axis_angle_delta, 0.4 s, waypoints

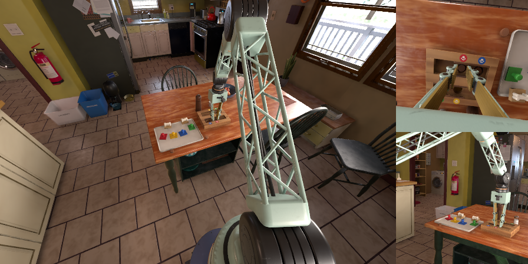R 870 -300 67, 0 0 -100, 5 100 0, 29. Camera 55 180 838, 65 -26 -71, -37 -93 0

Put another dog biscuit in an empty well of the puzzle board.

position: -5.8 14.7 2.2; rotation: 0.15 0.26 0.96 0.5
